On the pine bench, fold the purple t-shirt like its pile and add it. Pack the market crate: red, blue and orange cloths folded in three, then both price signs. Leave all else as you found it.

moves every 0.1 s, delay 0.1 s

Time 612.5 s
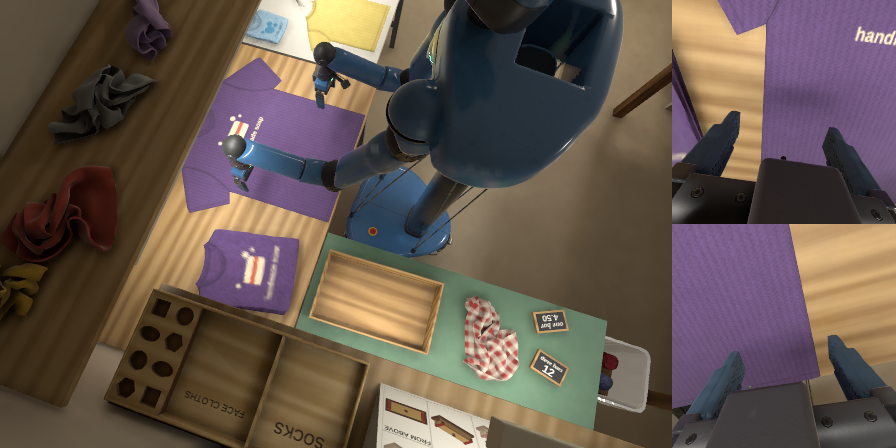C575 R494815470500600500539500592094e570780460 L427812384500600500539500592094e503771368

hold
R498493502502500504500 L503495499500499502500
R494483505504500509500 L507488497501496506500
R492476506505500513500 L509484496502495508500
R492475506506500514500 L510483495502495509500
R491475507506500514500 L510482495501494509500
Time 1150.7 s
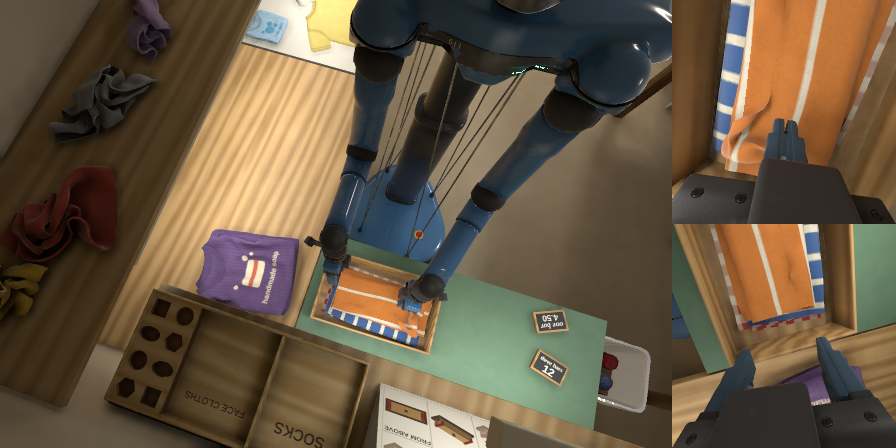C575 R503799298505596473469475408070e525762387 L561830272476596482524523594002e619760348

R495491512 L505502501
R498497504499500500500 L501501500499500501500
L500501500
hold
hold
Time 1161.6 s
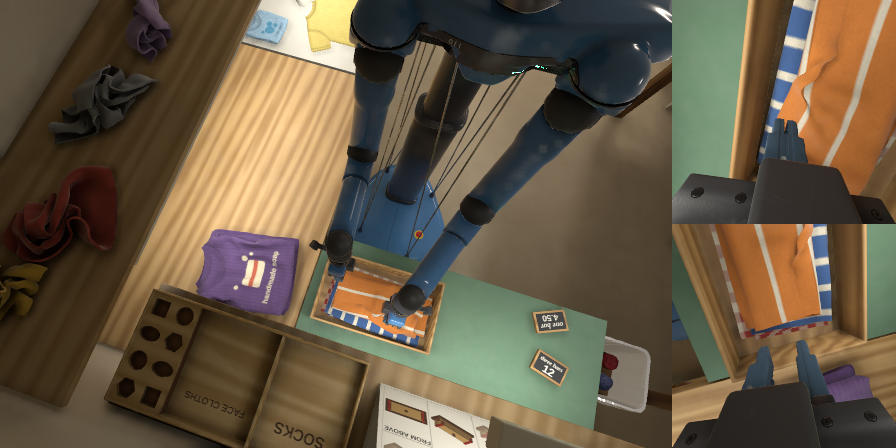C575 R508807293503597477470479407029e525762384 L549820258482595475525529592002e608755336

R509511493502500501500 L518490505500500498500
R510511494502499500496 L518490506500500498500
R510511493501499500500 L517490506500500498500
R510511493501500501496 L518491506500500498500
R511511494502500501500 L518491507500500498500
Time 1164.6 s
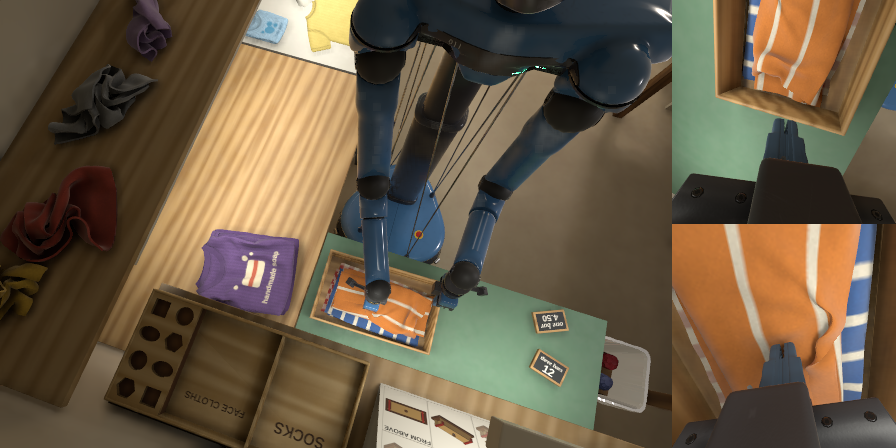C575 R534840274498600493471493405003e531750352 L585801271492597475528526592002e625762355

R495499489
R495500489
R495500489499500500500
R494499489
R492499490498500500500
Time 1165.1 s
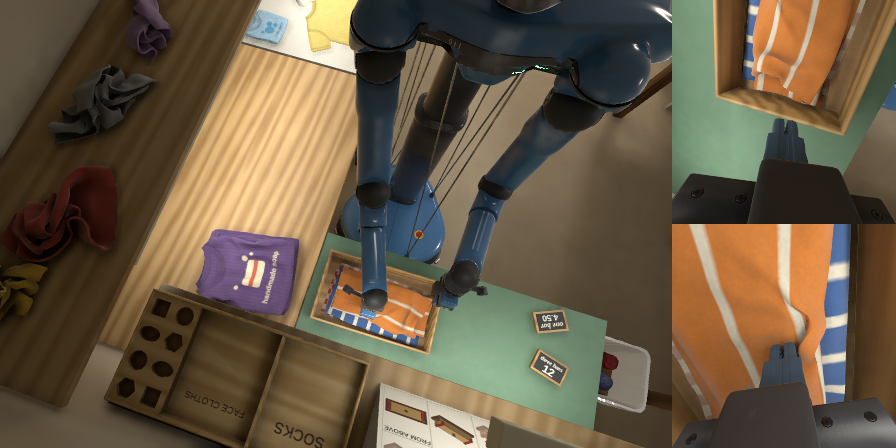C575 R531840268498600493471492405003e530745344 L585801271492597475528526592002e625762355

R491499490498500501500
R492499491498500501500
R492499491497500501500
R491500492497500501500
R490499491496500501500
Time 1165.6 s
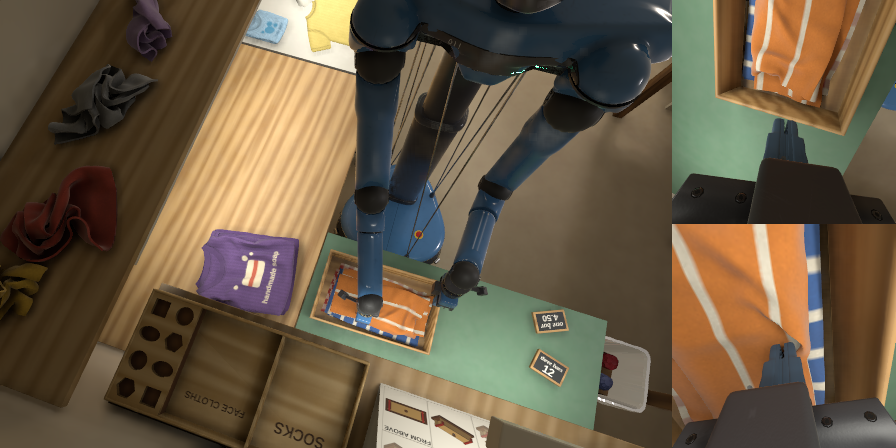C575 R527840263497599488471488405003e528742339 L585801271492597475528526592002e625762355

R491499492497500501500
R494499496498500501500
R498499499499500500497
hold
hold
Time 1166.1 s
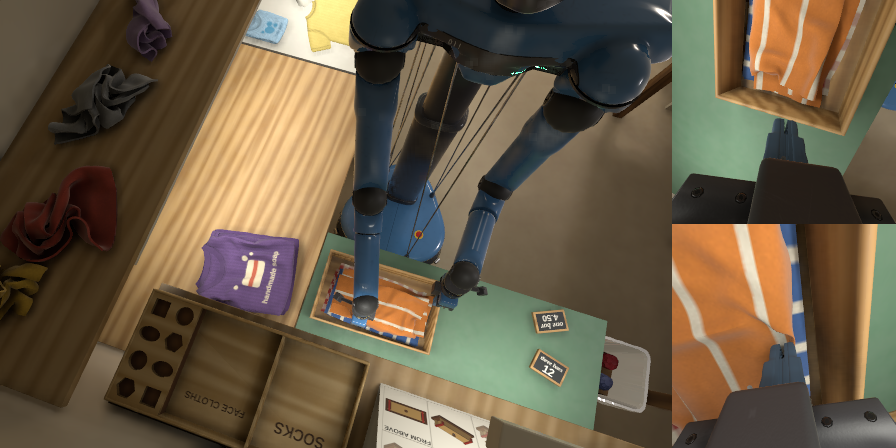C575 R523839260496599485471484405003e527741339 L584801271492597475528526592002e625762355

R500500500500500500509
hold
hold
hold
hold
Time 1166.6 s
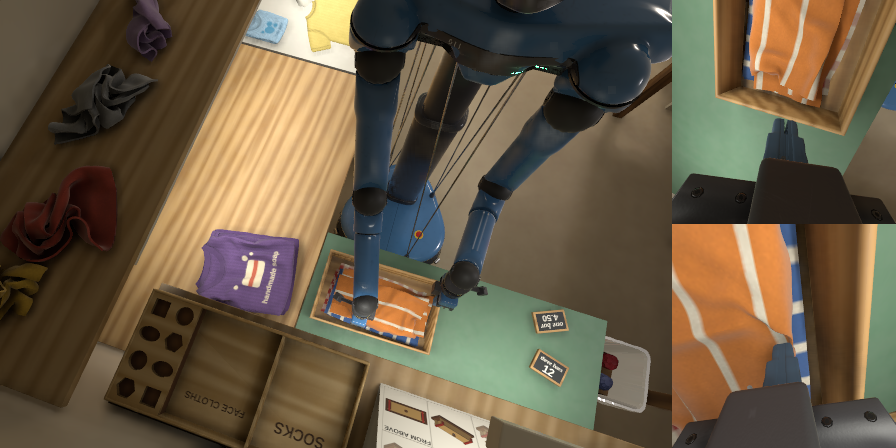C575 R523839260496599485471484405002e527741339 L585801271492597475528526592002e625762355

hold
hold
R500485499499500501500 L502497499500499500508
R500470499499500502507 L505495498500499500515
R500464503498500502500 L509494498
R498464506497500501513 L511493498499500500522
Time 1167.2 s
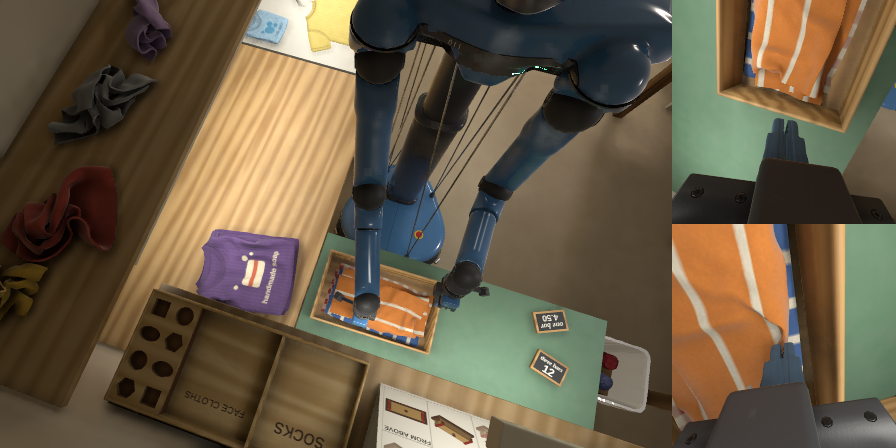C575 R523829260494598483472482406008e527748347 L587799270492597475527526593017e625762354

R496466511 L514492497
R495467514498500500507 L516492495499500500507
R493471515498500501500 L517493495499500500500
R492474515498500501507 L517494495499500500507
R489475517498500501500 L518495495
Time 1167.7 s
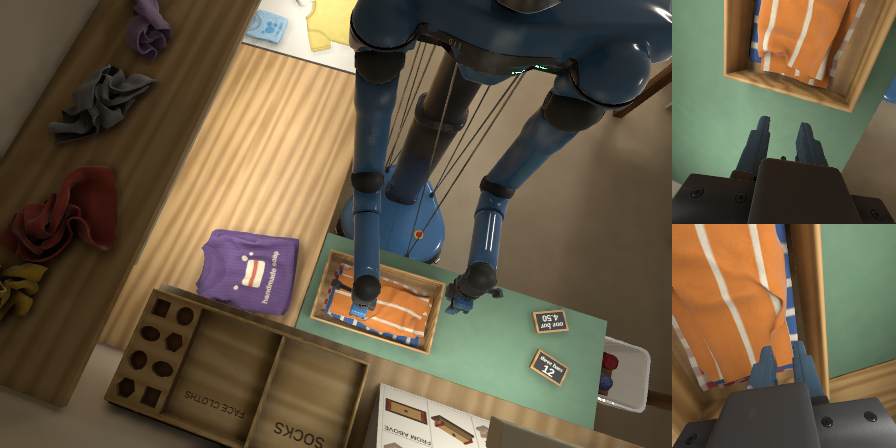C575 R520812267493597478472477407029e527755360 L595795268492596473527528592039e627762355

R487477519498500501507 L520495495499500500506
R485478521 L521495494
R482479523499500500506 L522495494499500500507
R480481524498500500500 L522495494
R479482525498500501507 L523496494499500500507
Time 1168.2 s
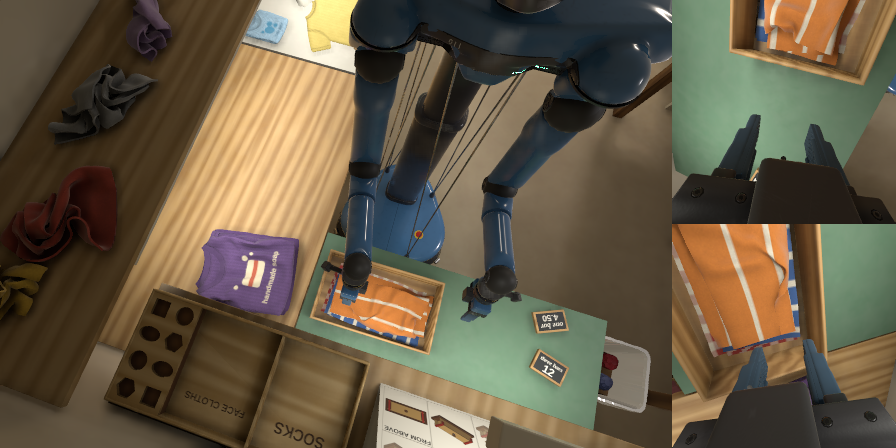C575 R511800279492596474473473408042e525759372 L607793264492596472527529592052e628762355

R478483525498500501500 L523496493
R478484525498500501507 L523496493499500500507
R478486525 L522496493
R478488524499501501504 L521497493499500500504
R478489523499502501500 L520497493499501500500
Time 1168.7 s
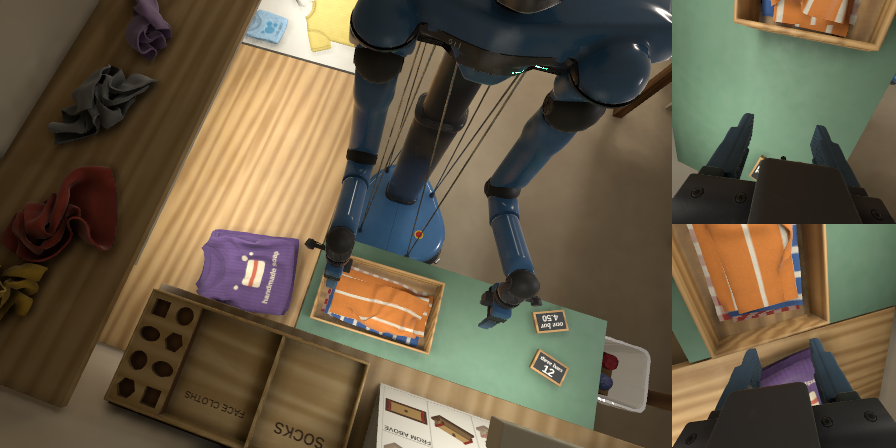C575 R499791293491595471473469409060e524762383 L619791260491595470527531591070e630762353

R477490523499503500504 L520497493499502500504
R477490523500504500500 L519497494500502500500
R477490523500505501504 L518498494500502500504
R477491523500505501500 L518498493499502500500
R476492523499505501505 L519497493499503500504
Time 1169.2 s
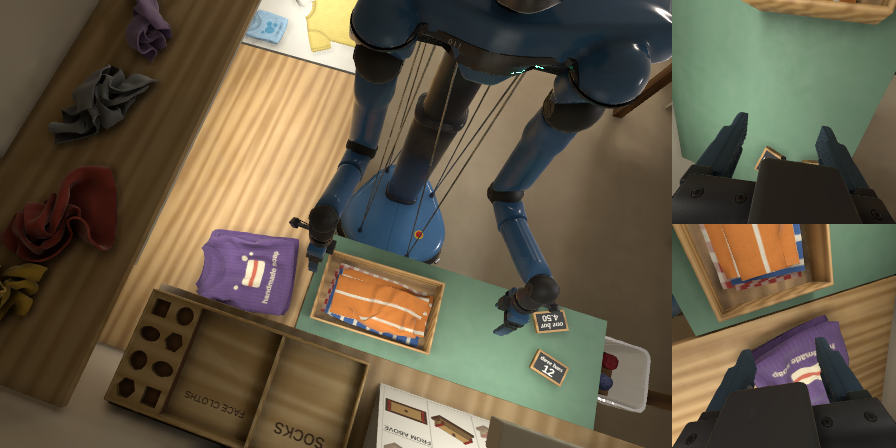C575 R486786306488595470466468412068e524762390 L630790257489595470531532590078e632761349

R475492523499505500500 L518497494499503500500
R475492523500505500504 L518498494499502500504
R474493523500505501500 L517498494499502500500
R474495523500505501504 L517498493499503500504
R473495524500505500500 L517499493500503500500
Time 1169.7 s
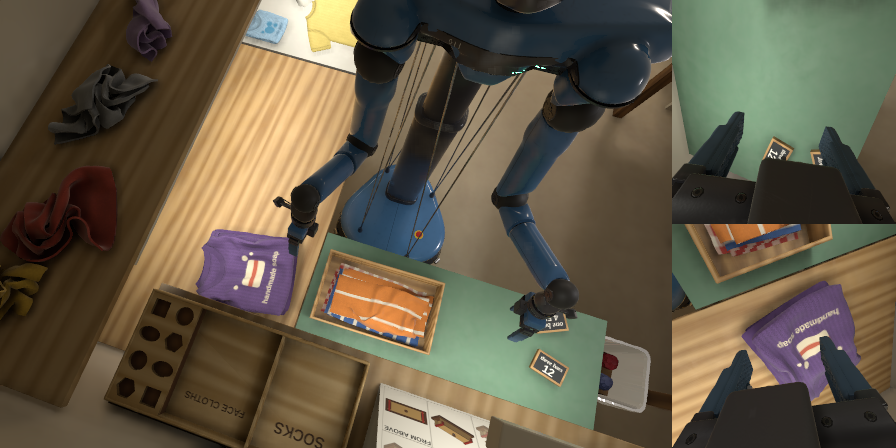C575 R472782318485594470458466416081e524763393 L640789253487594469536534587090e635760346

R473496523500505500504 L517499494500503500504
R472497523500505501500 L516498494499503500500
R474498522500504501500 L515499494499502500500
R484498514 L509499496
R494499504500501501500
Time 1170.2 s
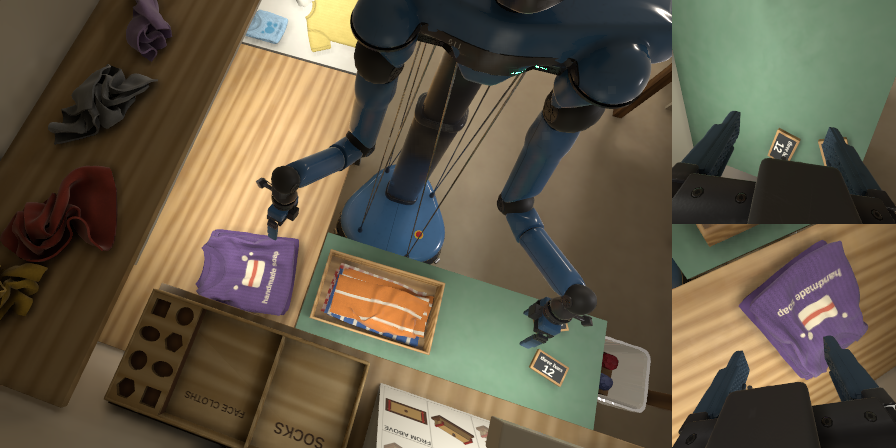C575 R459780330483594471452466419085e523763393 L647788250486594469539535585094e637759342

R499500500
hold
B501501500
B506508500
B514520500
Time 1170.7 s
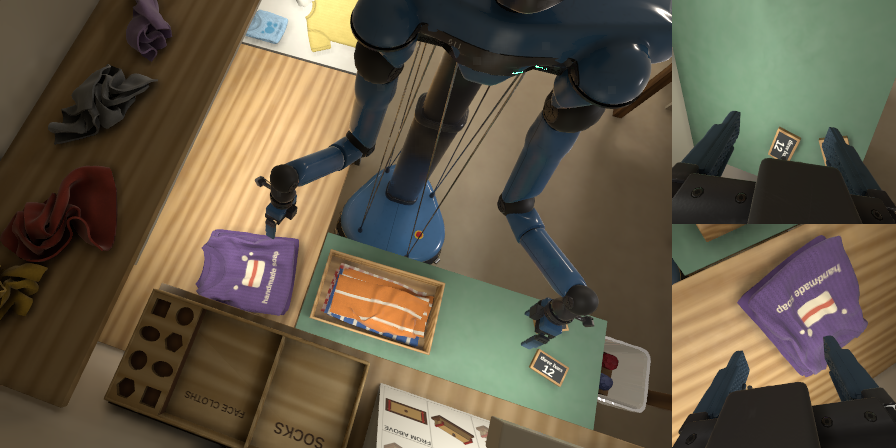C575 R459781329482594471452465419085e524763392 L648788249486594468539535585094e638759340

B521532499
R505499494 B525540499
B526541500
B523535500
B516523500
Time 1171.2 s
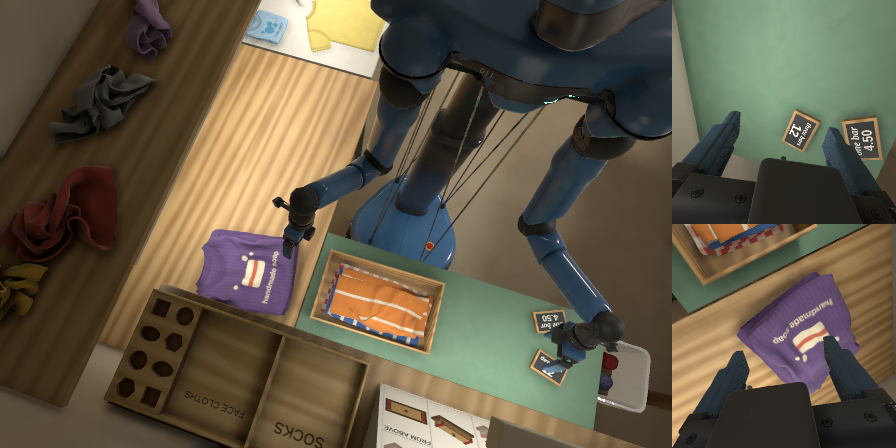C575 R476780309481594471452466419085e539763374 L664789229485594469539534586094e653759322

R494501506499500499500 L495495506 B506510499
hold
hold
hold
hold
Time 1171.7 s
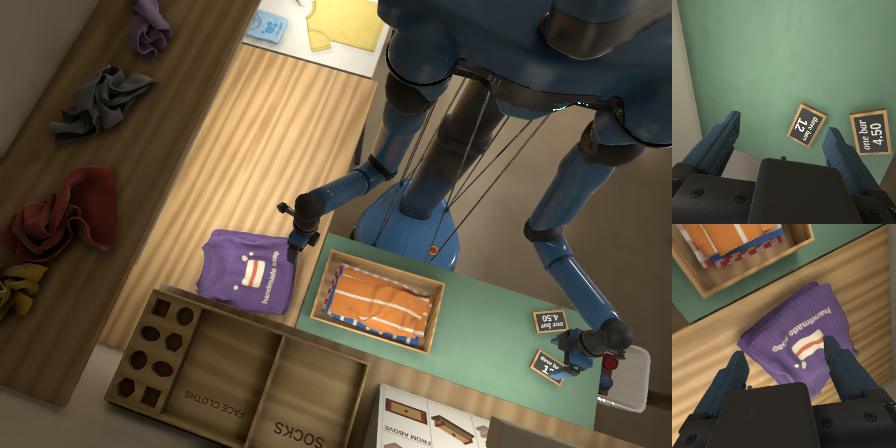C575 R475781310482594470452465420085e540763372 L663787230486594468540535585094e655759320

hold
hold
hold
hold
hold
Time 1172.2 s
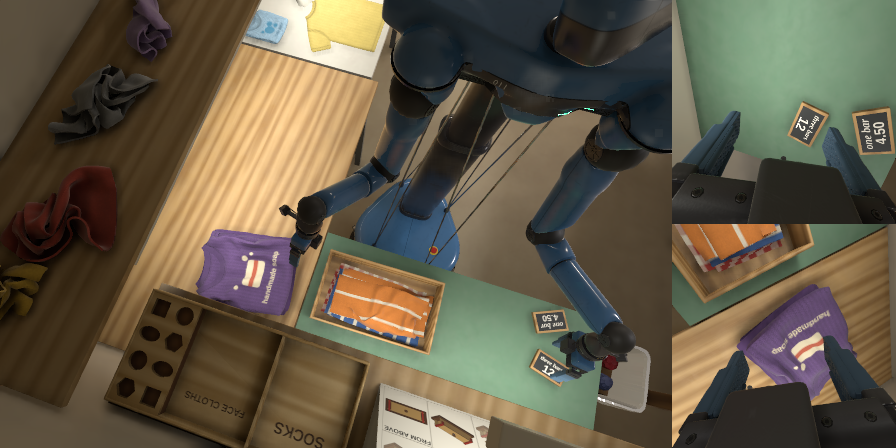C575 R477781308482594471452466419085e541763372 L665789228486594469539534585094e655759320

hold
R501504499e500505500 L501505499e500505500
R502512498e500513500 L502514498e500513500
R501520499e500519500 L501521499e500519500
R500525500e501521501 L500525500e500521501
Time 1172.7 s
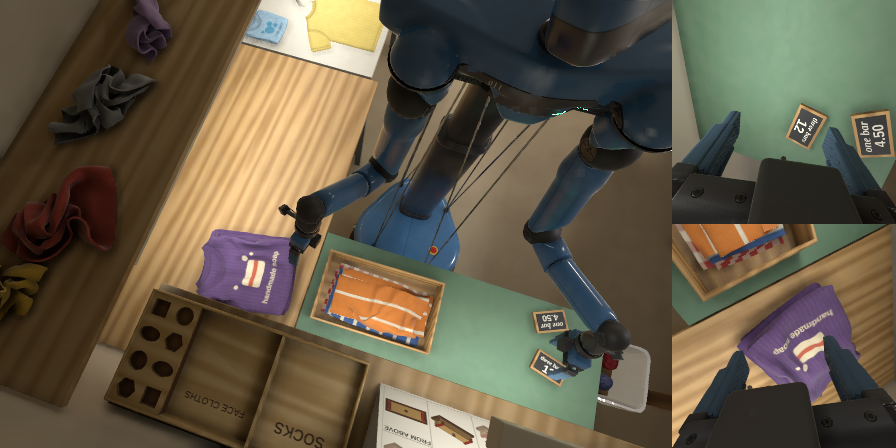C575 R477786308482594471452466419085e541767372 L665794228486594469539534585094e655764320

R499526501e502521502 L499525501e500521501
R499522501e501521501 L499521501e500521501
R500519501e500520500 L500519501e500520500
R501518500e499520500 L500518500e500520499
R501513500e498520498 L501514499e501520498
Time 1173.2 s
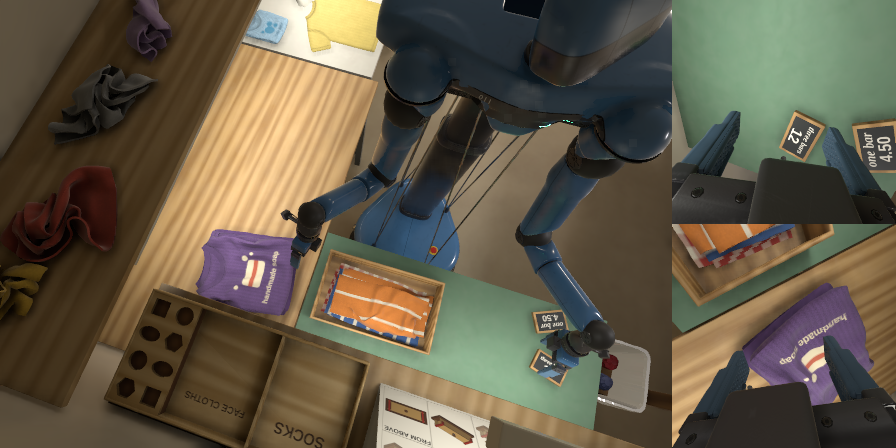C575 R476798309482594471452465419085e541779373 L665806229486594469539534585094e655775321

R500505499
hold
hold
hold
hold
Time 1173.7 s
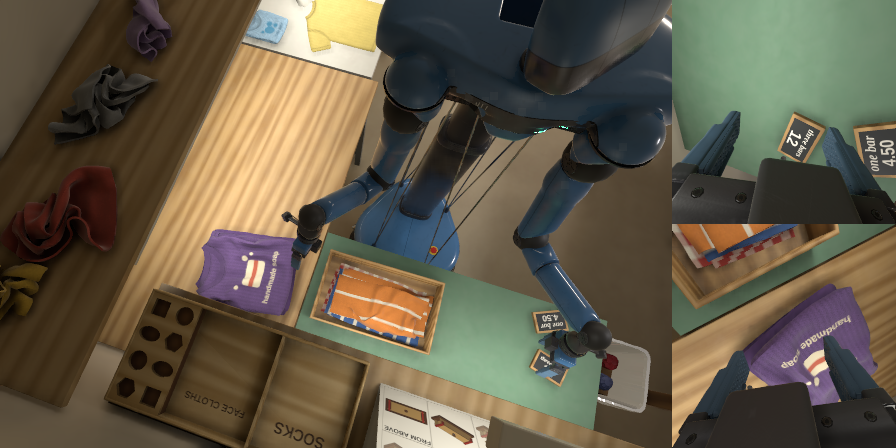C575 R476800309482594471452466419085e541782372 L665807228486594469539534585094e655778320

L512506495503502498500
L524512489506504496500
L529514487508505496500
L529513488508505496500
L529512488507505496500
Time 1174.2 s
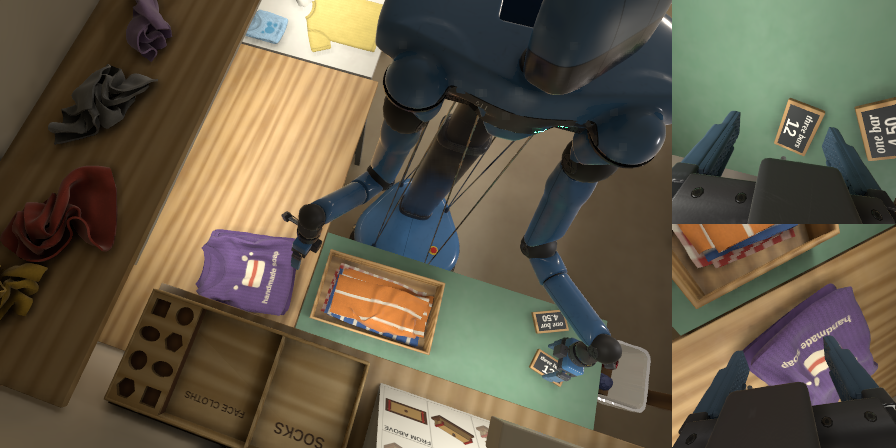C575 R476800308482594471452466419085e541782372 L676813223489597480547523585094e660774310

R500500501 L528512488507505495500
L528512488508505495500
L526511489507505496500
L517506493504503497500
hold
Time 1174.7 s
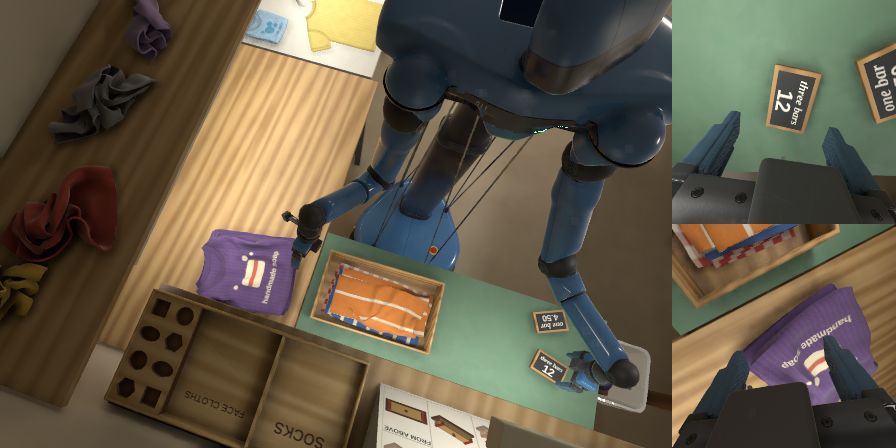C575 R476800309482594471452466419085e541782372 L690819218495600493556508583094e666766297

hold
hold
hold
hold
hold
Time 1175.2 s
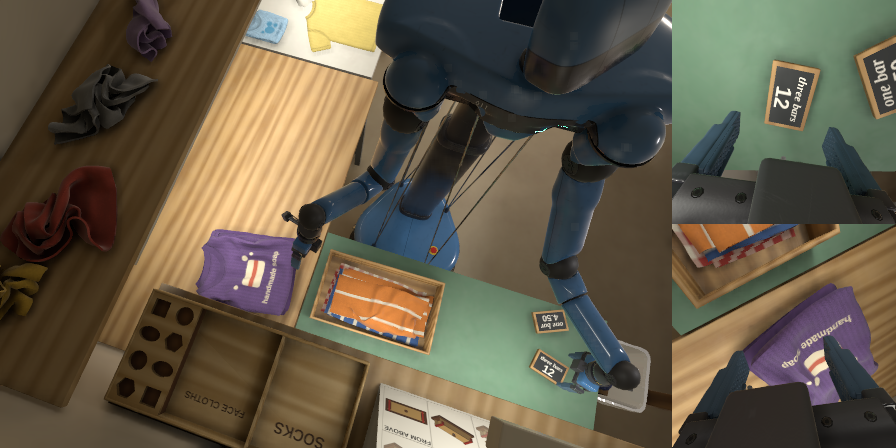C575 R476800309482594471452465419085e541782372 L690819218495600493556508583094e666766297

L501501499
hold
hold
hold
L499509501501500499500
L499520501502500499500
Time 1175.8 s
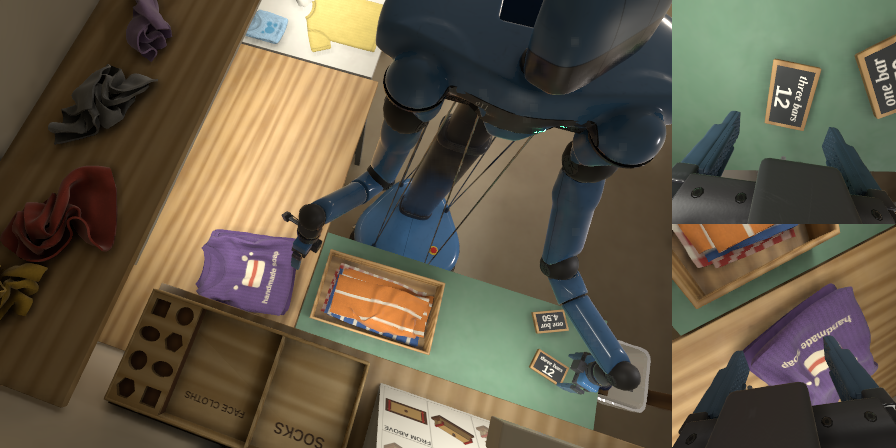C575 R476800309482594471452466419085e541782372 L690819217496600493556508583094e666766296

L500524501503500498500
L500523500503499498500
L500523500502499498500
L500523501502500498500
L500523501
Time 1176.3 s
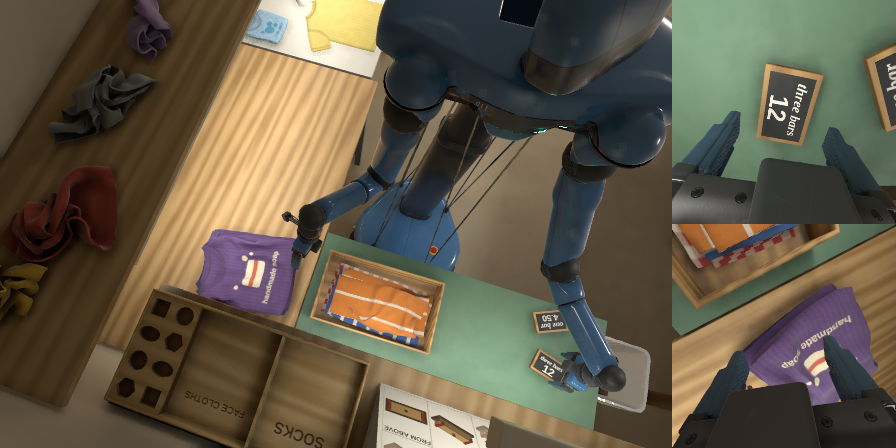C575 R476800309482594471452466419085e541782372 L690833218499600498555502583094e666764294

L500521500501500499500
L500512500
L500503500
hold
hold
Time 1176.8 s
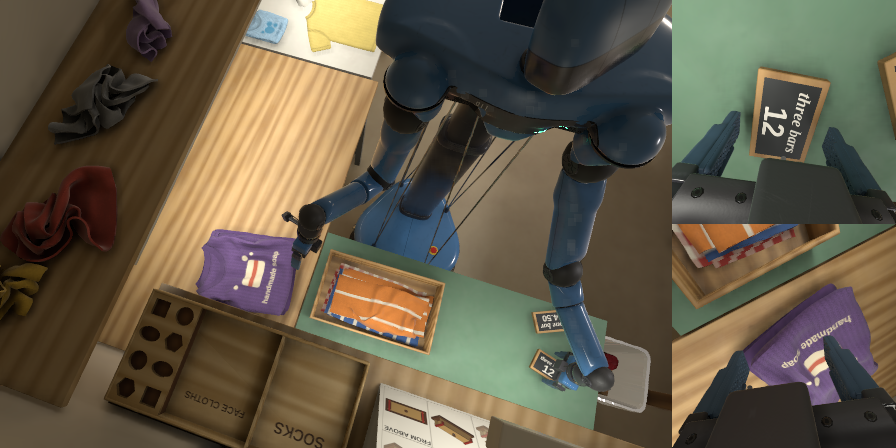C575 R476800309482594471452466419085e541782372 L690840218500600500555500583094e666763292

hold
hold
L500501500
L500503499
L500505499
L500505500
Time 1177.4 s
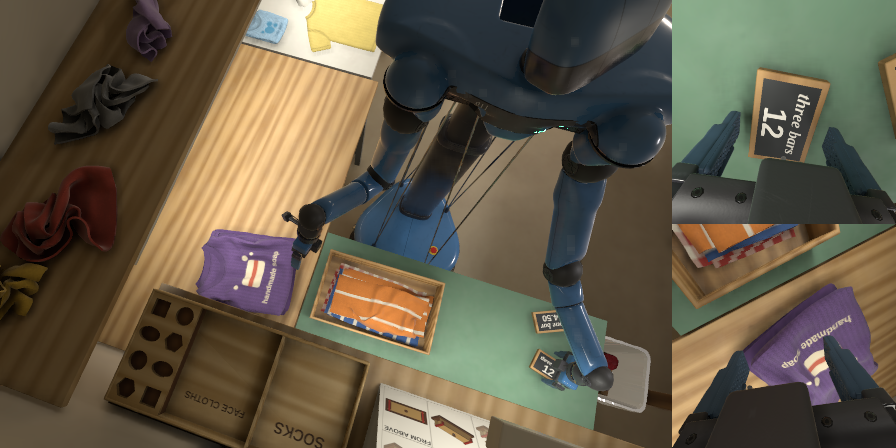C575 R476800309482594471452466419085e541782372 L690841218500600500555500583094e666762291

L500505501
L501505500
L501506499
L500506500
L500504500
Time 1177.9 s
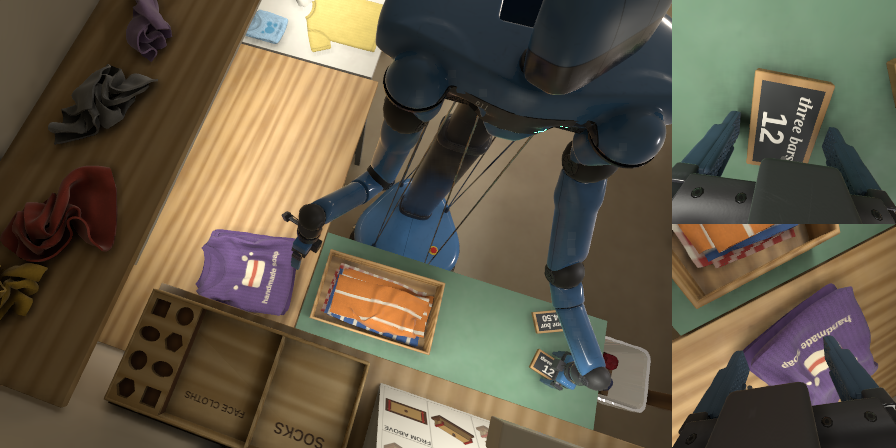C575 R476800309482594471452466419085e541782372 L690844218500600500555500583094e667761290

L500502500
hold
hold
L500500500500499500495
hold
hold
